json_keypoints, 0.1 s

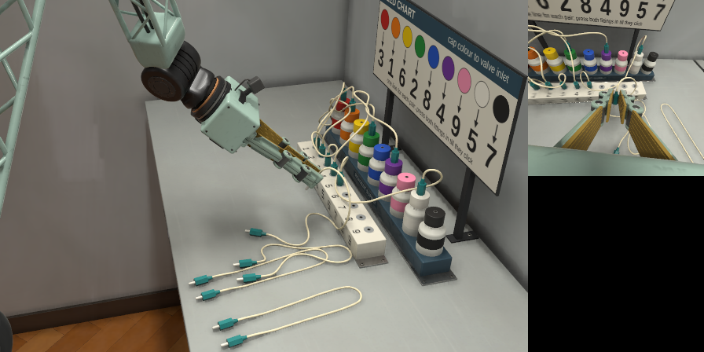R 415 -600 985, -15 -73 -67, -98 20 1, 14. Base. Camera -559 -277 1630, 82 -19 -54, -24 -97 -1
{"arm": {"points": [433.5, -512.1, 1064.6, 432.1, -603.2, 984.7, 398.5, -596.4, 984.9]}, "base": [0.0, 0.0, 0.000]}

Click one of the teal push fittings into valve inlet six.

{"arm": {"points": [440.9, -523.5, 1048.9, 436.8, -626.6, 986.8, 416.5, -623.8, 986.8]}}
